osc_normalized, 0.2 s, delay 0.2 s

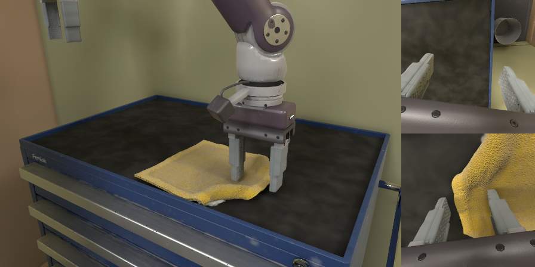R 529 -398 24, 0 -1 -100, -26 97 -1, 55. L 413 29 227, 0 0 -100, 0 100 0, 94. Camera 167 -679 274, 61 70 -36, 75 -66 -1

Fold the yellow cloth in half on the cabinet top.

[-0.001, -0.001, 0.010, 0.000, 0.000, 0.000, -0.79, 0.000, 0.000, 0.000, 0.000, 0.000, 0.000, -1.00]
